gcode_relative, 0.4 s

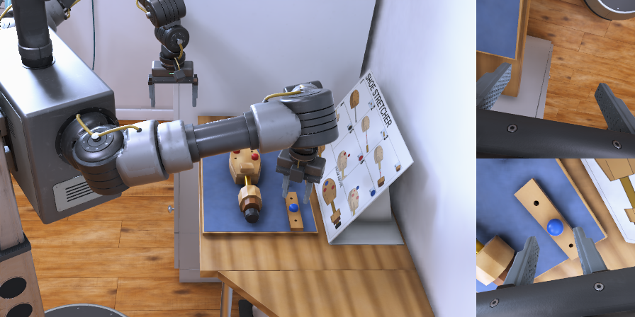R 557 -277 73, 0 0 -100, 56 -83 0, 44. L 458 159 143, 2 0 -100, -85 52 -2, 104. Base. Camera -272 -1082 1057, 49 62 -61, 81 -58 6

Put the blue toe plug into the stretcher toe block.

T1 G91 G1 X0.1 Y0.9 Z-20.2
